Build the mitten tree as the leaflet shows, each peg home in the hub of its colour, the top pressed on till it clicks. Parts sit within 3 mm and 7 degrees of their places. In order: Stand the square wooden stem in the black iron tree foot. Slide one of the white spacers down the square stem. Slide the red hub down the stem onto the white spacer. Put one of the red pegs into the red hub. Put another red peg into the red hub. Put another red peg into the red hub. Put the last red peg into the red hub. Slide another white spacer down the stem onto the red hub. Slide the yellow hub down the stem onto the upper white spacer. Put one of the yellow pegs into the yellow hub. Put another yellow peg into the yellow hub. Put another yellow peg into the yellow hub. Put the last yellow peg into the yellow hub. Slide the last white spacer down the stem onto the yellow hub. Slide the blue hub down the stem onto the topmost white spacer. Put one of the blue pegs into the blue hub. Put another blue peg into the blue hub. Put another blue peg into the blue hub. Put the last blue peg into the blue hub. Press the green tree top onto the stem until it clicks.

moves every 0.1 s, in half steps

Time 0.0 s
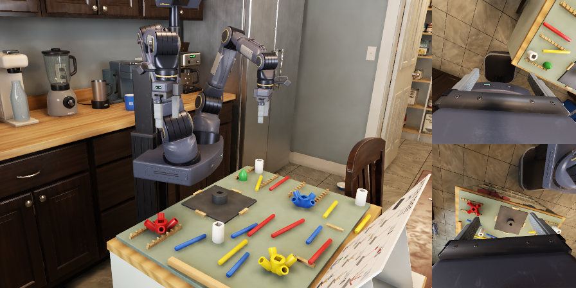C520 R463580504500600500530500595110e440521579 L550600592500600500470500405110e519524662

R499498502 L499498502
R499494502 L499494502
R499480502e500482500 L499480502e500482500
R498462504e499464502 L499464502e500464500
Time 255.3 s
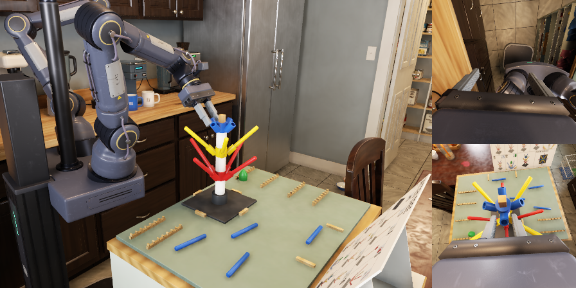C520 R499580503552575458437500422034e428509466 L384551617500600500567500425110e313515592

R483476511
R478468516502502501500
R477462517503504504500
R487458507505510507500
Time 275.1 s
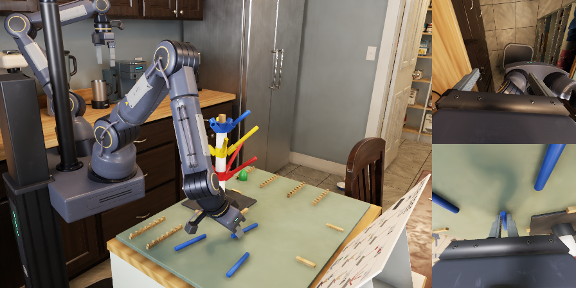C520 R517646453544582537435500576012e474529465 L384551617500600500567500425110e313516592

hold
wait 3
R500492500
R500486500
R498474499
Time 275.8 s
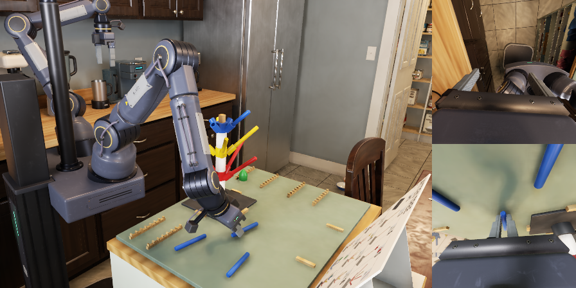C520 R518645453544582537435500576011e474528465 L384551617500600500567500425110e313516592

R498462499500502500500
R495442493498510504500
R491424486494518508500
R487408482491526513500
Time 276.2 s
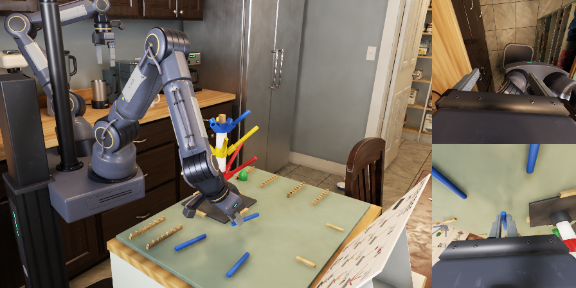C520 R517636451544583534439500579011e466520470 L384551617500600500567500425110e313516592

R483400484492530516500
R479402493493530514500
R477410501493528514500
R479418509495524513500
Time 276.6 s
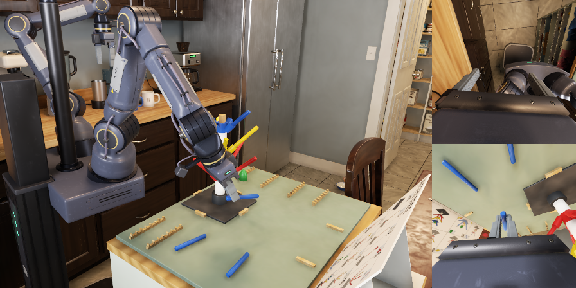C520 R513616449541589519457500590011e447508479 L384551617500600500567500425110e313516592

R480422512495524513500
R479422518497526514500
R475418525496528516500
R471412534495530518500
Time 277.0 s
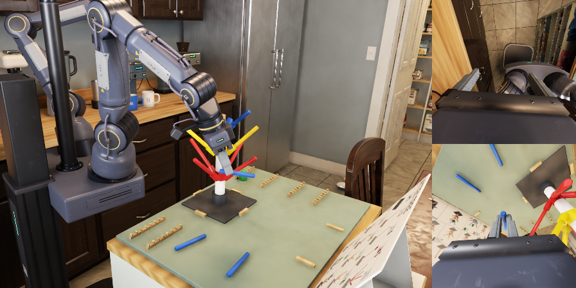C520 R508596453533594508477500597011e428504482 L384551617500600500567500425110e313516592

R469408542497532519500
R466408552499534520500
R466414561500532521500
R464420569502532522500
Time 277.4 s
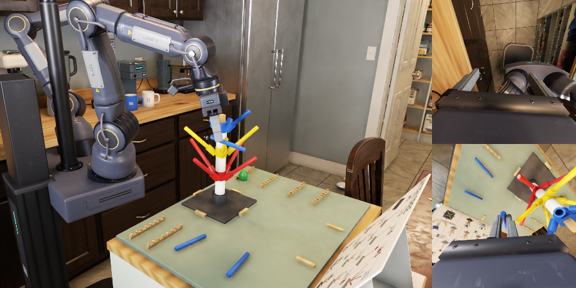C520 R502580462523597500497501600011e416504485 L384551617500600500567500425110e313516592

R462422577503534520500
R461432583503534520500
R460436592505534521500e494498515
R463450596508534520500
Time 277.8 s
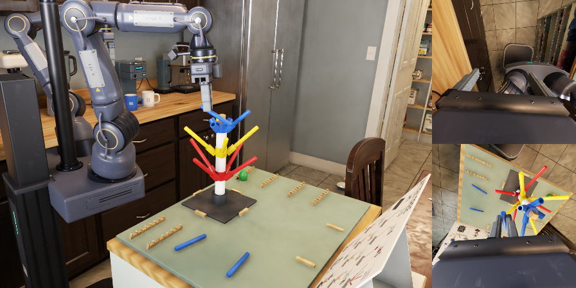C520 R494562481508600497524501597011e411504488 L384551617500600500567500425110e313516592

R461460604509534521500
R461474608510534519500
R464490612510532519500
R470508608513532518500
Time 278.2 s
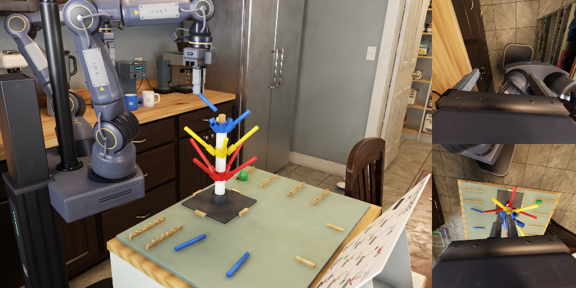C520 R486556502495600502547501588011e412503489 L384551617500600500567500425110e313516592

R475524602514530516500
R487532572511524513500e518498505
R495530540509516509500
R502522517
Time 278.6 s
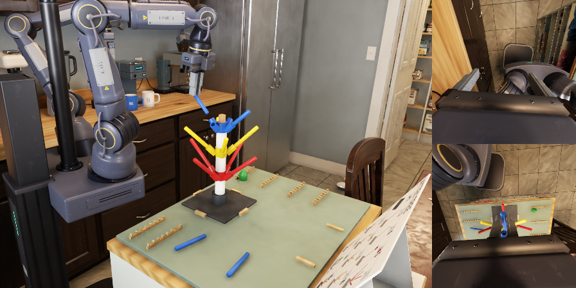C520 R483562518488599510562500579011e415503490 L384552617500600500567500425110e313516592

R504512505504504502500
R503506499
hold
hold
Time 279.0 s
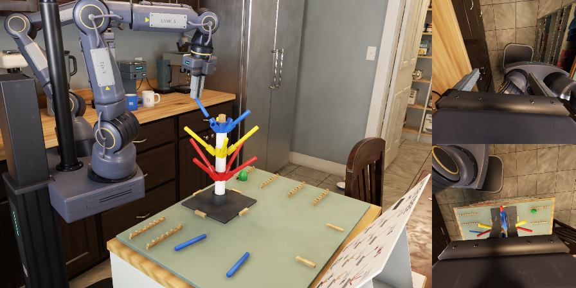C520 R484563519487599511563499577011e416503489 L384551617500600500567500425110e313516592

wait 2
R500498496
R501498494
R504496488
R507496483
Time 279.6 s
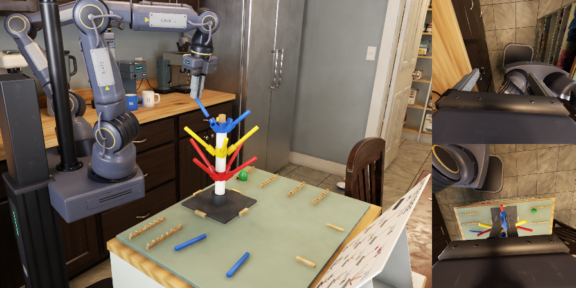C520 R484563517487598511563499577011e416503489 L384551617500600500567500425110e313516592

R508496481
R508498481
R506500485
R506504489501500503500
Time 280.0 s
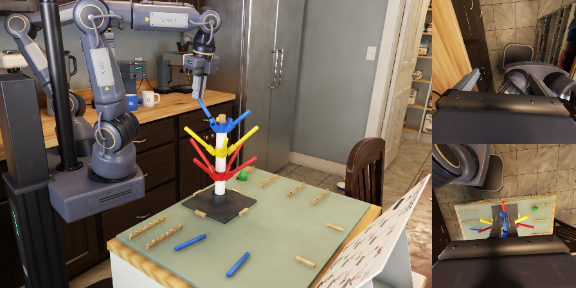C520 R486563514487598511563499577011e417503489 L384551617500600500567500425110e313516592

R506508492
R506510492500500500500
R509512491
R510514489
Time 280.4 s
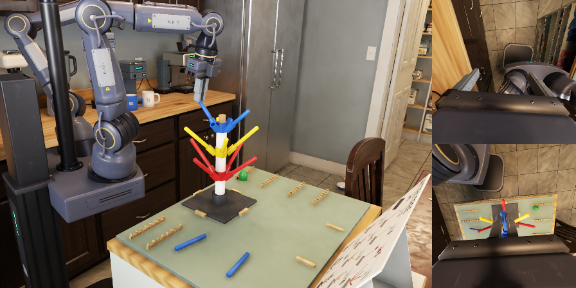C520 R487564513486598512563500577011e419503489 L384551617500600500567500425110e313516592

R511516488
R513516489
R509512491
R506506494
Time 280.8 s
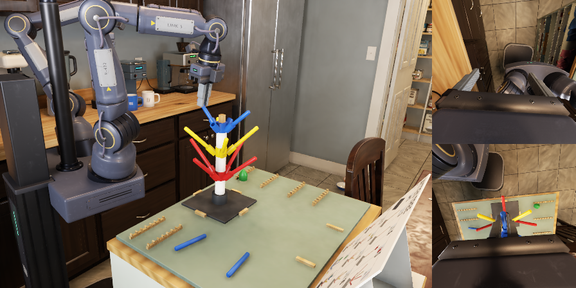C520 R490568510486598512563500577011e421503488 L384551617500600500567500425110e313516592

hold
hold
R500500500
hold
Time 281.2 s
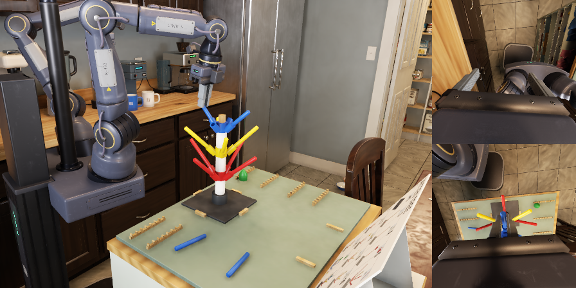C520 R490568510486598512563500577011e422503488 L384551617500600500567500425110e313516592

hold
hold
R498500499500500500515
hold
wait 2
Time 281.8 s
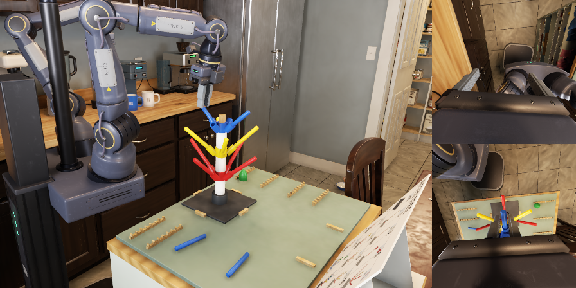C520 R490568510486598511563500577018e422503488 L384551617500600500567500425110e313516592

hold
hold
R501496498
R501490498
R501482498
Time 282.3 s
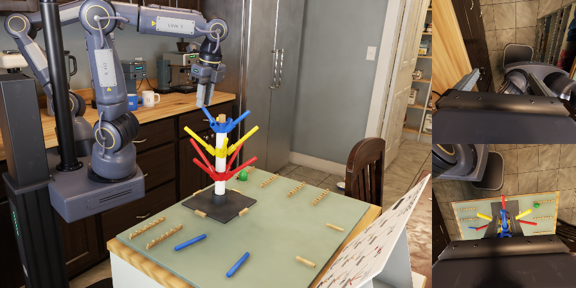C520 R490568510486598512563500577026e422503488 L384551617500600500567500425110e313516592

R502472496
R504464493500498500500
R507460488499494497500
R505468478496490495500
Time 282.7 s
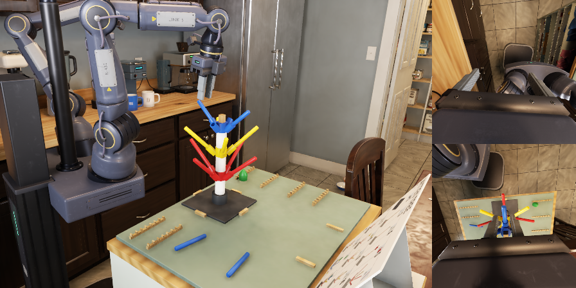C520 R491561508487599511562499579026e422503487 L384551617500600500567500425110e313516592

R499488463495486493500
R494514447494480490500
R492534435493474487500
R489550426492470485500
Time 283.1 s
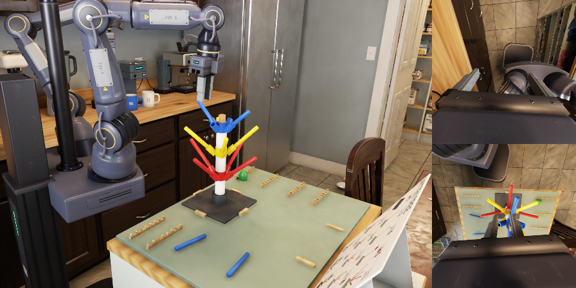C520 R491561500492599506552499585026e417503489 L384551617500600500567500425110e313516592

R489558426491468484500
R489560426491466482500e461504513
R490562429492466480500
R490562434494468481500
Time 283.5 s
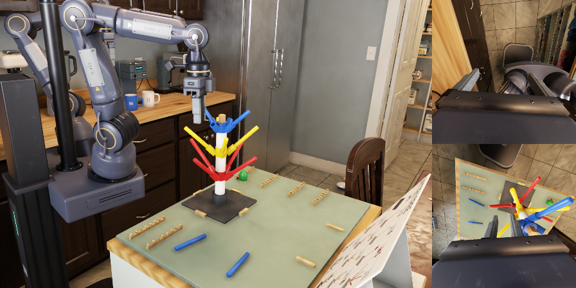C520 R488575483505600500528499596026e409504491 L384551617500600500567500425110e313516592

R489564435496468482500
R492564435496466482500
R491564436497466480500
R490566438500468479500
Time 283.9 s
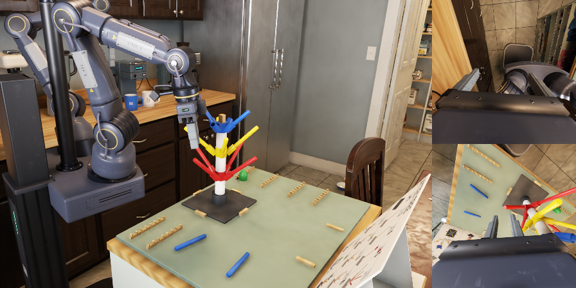C520 R486589469519598500503499600026e405505489 L384551617500600500567500425110e313516592

R489566440501468480500
R491566441500468482500
R491566441500468482500
R490564445503468481500
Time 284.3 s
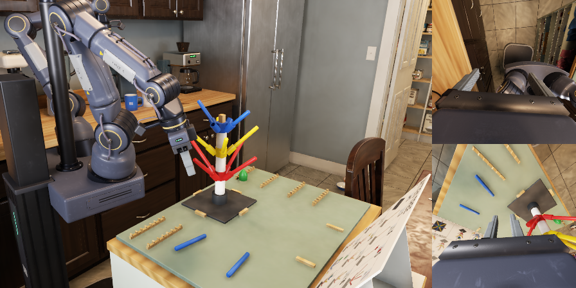C520 R484602459530595506483499599026e406506482 L384551617500600500567500425110e313516592

R490560450503470481500
R492556455504474484500e526514442
R491554457505474487500e526520434
R491556457505474487500e505536417
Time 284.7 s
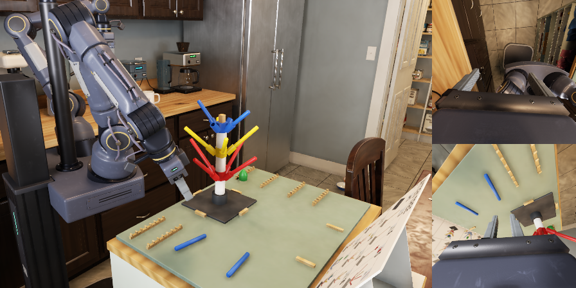C520 R482616447540590518460499592026e411510468 L384551617500600500567500425110e313516592

R489562456506472485500
R488568458507470486500
R490566468507474488500
R493556478506478492500
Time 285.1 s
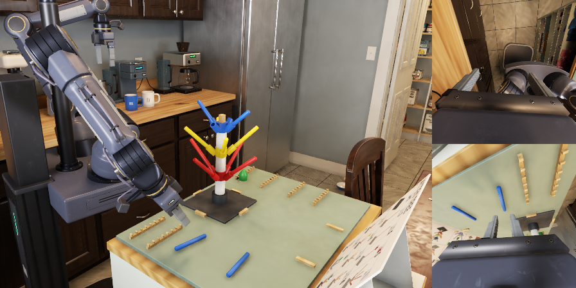C520 R480628440544585530444499583026e405525446 L384551617500600500567500425110e313516592

R496538491505486496500
R498520499502492496500
R499510502
hold
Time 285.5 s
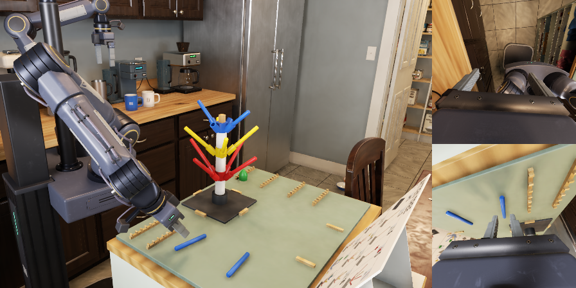C520 R480635438544582537436500577026e403532439 L384551617500600500567500425110e313516592

R500498500
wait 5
R502498501
hold
hold
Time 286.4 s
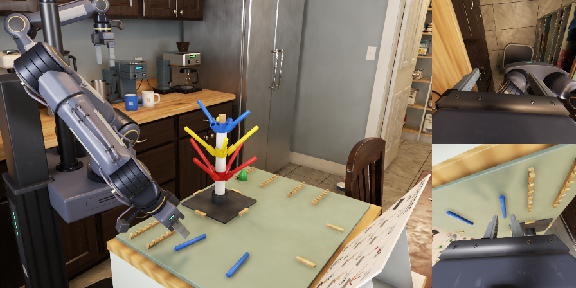C520 R480635438544582537436500577026e404532439 L384551617500600500567500425110e313516592

R501504503
R501508503
R501516503
R500524500
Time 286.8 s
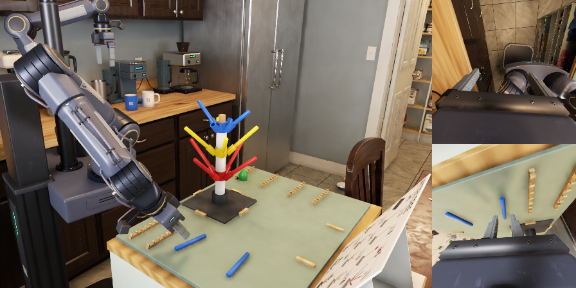C520 R480636438544582537436500577026e404533438 L384551617500600500567500425110e313516592

R500530500499502502500
R502532501
R502528501
R500522500
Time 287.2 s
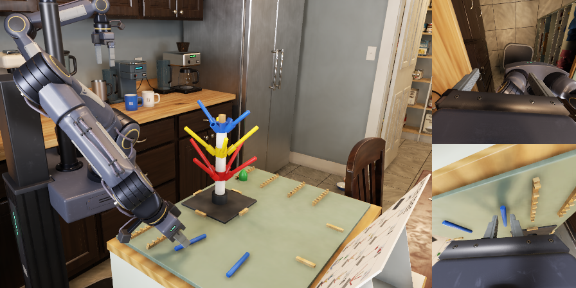C520 R480643438544582537437499577026e405538435 L384551617500600500567500425110e313516592

R500514500498500499500
R499508502
R499504502
hold
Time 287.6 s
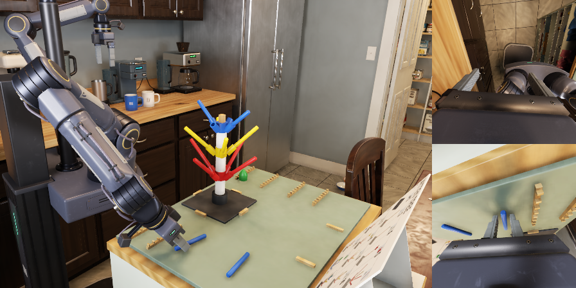C520 R480646438544582536437500577026e405539433 L384551617500600500567500425110e313516592

hold
R500498500500500500474
hold
hold
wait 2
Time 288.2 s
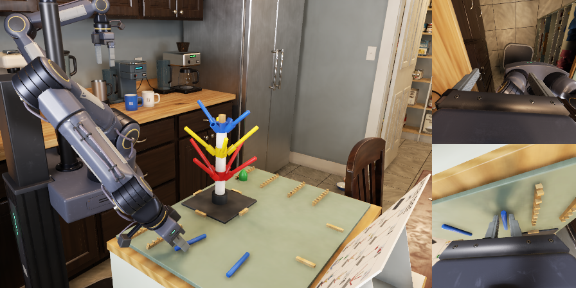C520 R480646438544582536437500577015e405539433 L384551617500600500567500425110e313516592

hold
hold
hold
R499494502
R499486502
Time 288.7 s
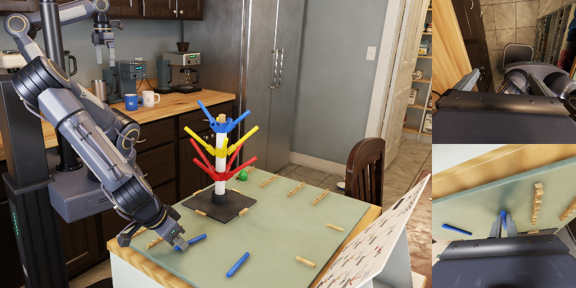C520 R480645438544582536437500577011e405539434 L384551617500600500567500425110e313516592

R501474503
R501462503e504468522
R500442504494498506500e515442544
R499424511489496512500e527420569
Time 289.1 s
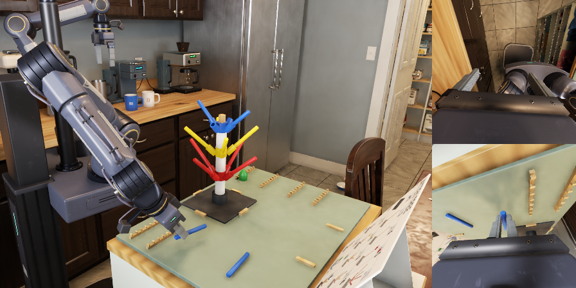C520 R480637438543583535436500577011e406532439 L384551616500600500567500425110e313515592

R497408523486494518500e539402597
R497400532483494518500e543402615
R499406536483494518500e538418617
R499418536487494516500e511448594
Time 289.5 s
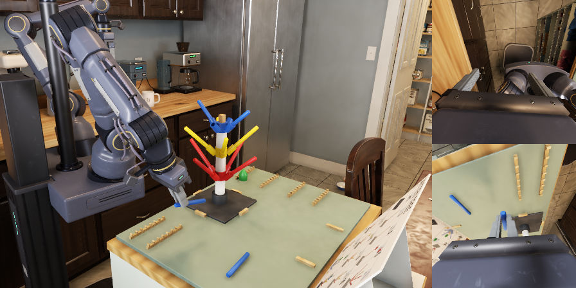C520 R480616444528593525433501574011e414512462 L384551617500600500567500425110e313515592

R498420538489494517500e476474567
R497416537487494516500e457488547
R497408539484494517500e455490546
R499400545481494519500e463492544
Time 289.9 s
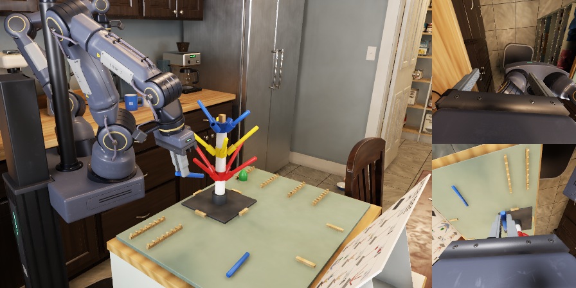C520 R479600451518597517430500572011e408508474 L384551617500600500567500425110e313516592

R502400548481494519500e470496532
R502396551481492519500
R502400551481492519500
R503398554479494518500
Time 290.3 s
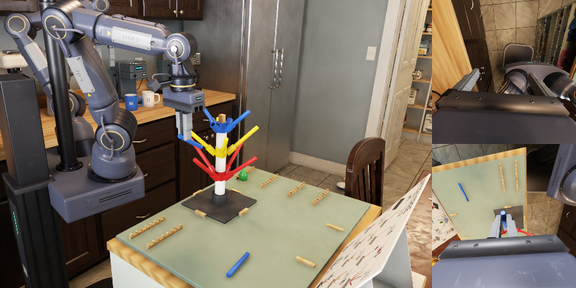C520 R480577463501600501426500568011e404507479 L384551617500600500567500425110e313516592

R506410557480494517500
R511420560482494517500
R516448551486496513500
R517474541491496509500
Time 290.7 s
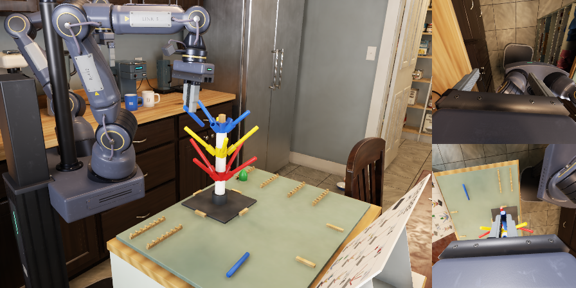C520 R482563474491599489424500565011e409506479 L384551617500600500567500425110e313516592

R511494526494498506500
R508504515496498503500
hold
hold
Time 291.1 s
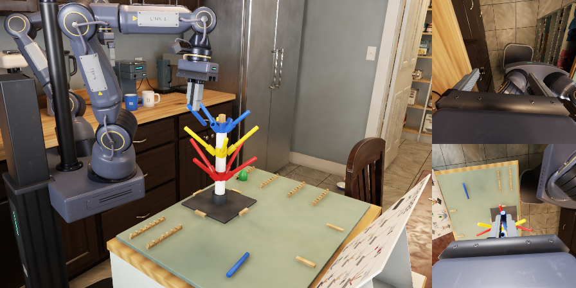C520 R484563477489599487423500564011e413506478 L384551617500600500567500425110e313516592

hold
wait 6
R503500499
R506500501
R511498501
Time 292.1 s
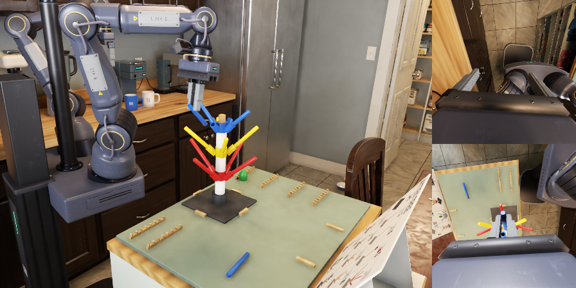C520 R485563477489599487423500564011e413506478 L384551617500600500567500425110e313516592

R515496501
R517496502
R516496504
R512500507
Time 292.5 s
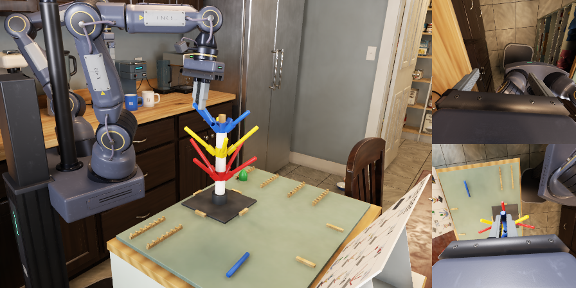C520 R488563478489599487423500564011e417505478 L384551617500600500567500425110e313516592

R508504506
R506508506
R506508506
R509512509
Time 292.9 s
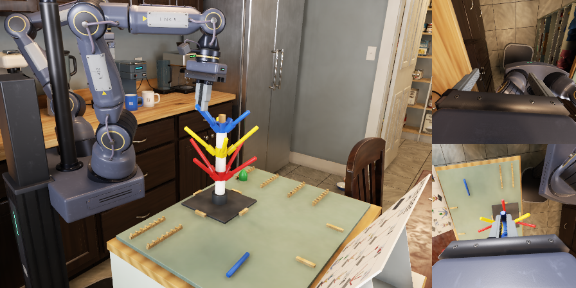C520 R490564479489599487423500564011e418505478 L384551617500600500567500425110e313516592

R510516512
R510516515
R510514512
R507512508
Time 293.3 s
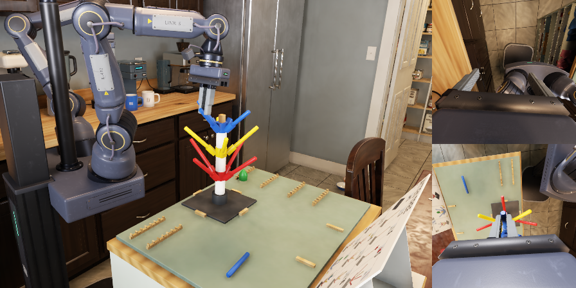C520 R492568482489598487423500564011e421505478 L384551617500600500567500425110e313516592

R504508505
R501502503
hold
hold
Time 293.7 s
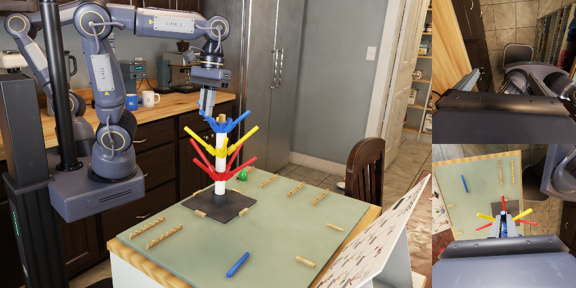C520 R493569483489599487423500564011e422505478 L384551617500600500567500425110e313516592

R498500499500500500515
hold
hold
hold
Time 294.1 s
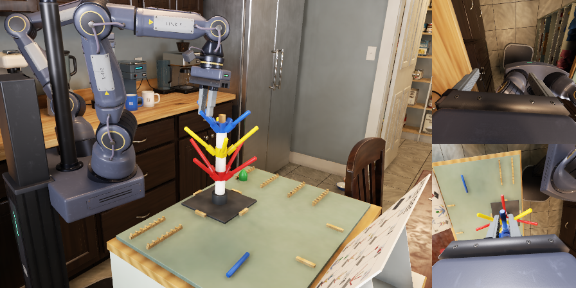C520 R492569483489599487423500564025e422505478 L384551617500600500567500425110e313516592

hold
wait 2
R500496500
R502490501
R501480503
